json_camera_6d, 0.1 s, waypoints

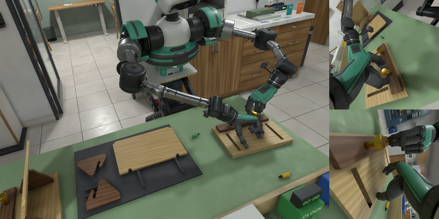R 351 122 907, 44 90 6, 81 -42 40, 67, tips 13 7 124, 23 89 125, 7 89 125, -10 41 65, -21 39 59. L 399 11 999, 9 83 56, 94 -26 23, 29, tips 15 -25 124, 24 -69 125, 6 -69 125, -10 -40 62, -21 -39 56. Base. Camera 665, -8 -83 -55
{"right": {"position": [0.351, 0.122, 0.907], "rotation": [-0.384, 0.128, 0.914, 0.814, -0.421, 0.400], "gripper": 0.067, "thumb": [0.013, 0.007, 0.124], "index": [0.023, 0.089, 0.125], "middle": [0.007, 0.089, 0.125], "ring": [-0.010, 0.041, 0.065], "little": [-0.021, 0.039, 0.059]}, "left": {"position": [0.399, 0.011, 0.999], "rotation": [-0.336, -0.500, 0.798, 0.937, -0.260, 0.232], "gripper": 0.029, "thumb": [0.015, -0.025, 0.124], "index": [0.024, -0.069, 0.125], "middle": [0.006, -0.069, 0.125], "ring": [-0.010, -0.040, 0.062], "little": [-0.021, -0.039, 0.056]}, "base": [0.000, 0.000, 0.000]}

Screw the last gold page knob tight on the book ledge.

{"right": {"position": [0.350, 0.126, 0.910], "rotation": [-0.397, 0.128, 0.909, 0.808, -0.421, 0.412], "gripper": 0.068, "thumb": [0.015, 0.006, 0.125], "index": [0.024, 0.089, 0.125], "middle": [0.007, 0.088, 0.126], "ring": [-0.010, 0.041, 0.064], "little": [-0.021, 0.039, 0.059]}, "left": {"position": [0.398, 0.012, 1.000], "rotation": [-0.829, -0.249, 0.501, 0.553, -0.499, 0.667], "gripper": 0.029, "thumb": [0.015, -0.026, 0.124], "index": [0.024, -0.069, 0.125], "middle": [0.006, -0.069, 0.125], "ring": [-0.010, -0.040, 0.064], "little": [-0.021, -0.039, 0.059]}, "base": [0.000, 0.000, 0.001]}
